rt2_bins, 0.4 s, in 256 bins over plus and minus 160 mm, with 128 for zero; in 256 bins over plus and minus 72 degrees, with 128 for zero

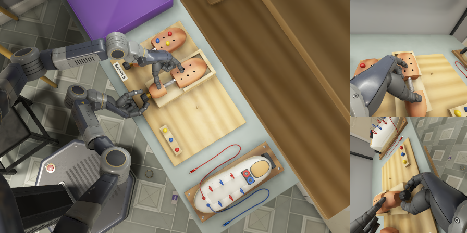R 487 94 62, 99 -4 -16, -13 -81 -57, 37, tips 15 21 124, 24 73 126, 6 73 126, -10 40 66, -21 39 59. L 611 95 100, -3 -66 -75, -100 -4 8, 61, tips 19 6 124, 15 -97 125, 6 -44 74, -10 -40 66, -21 -39 60. Base. Camera 421 -196 1329, 10 13 -99, 83 -56 1

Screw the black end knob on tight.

0 128 128 128 80 132 135 156 128 128 128 128 128 128 128 128 128 128 128 128 128 128 128 128 128 128 128 128 128 132 128 128 128 128 128 128 128 128 128 128 128 128 128 128 128 128 128 128
